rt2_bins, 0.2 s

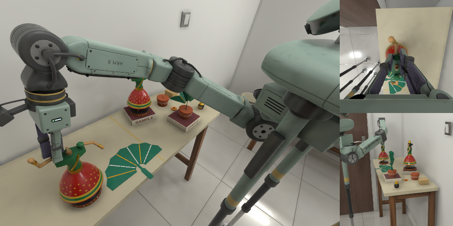R 320 653 1033, -7 18 -98, 93 36 -1, 16. Base. Camera -19 547 1377, 68 -41 -60, -44 -89 11

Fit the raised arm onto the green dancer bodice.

0 128 128 125 128 128 128 236 128 128 128
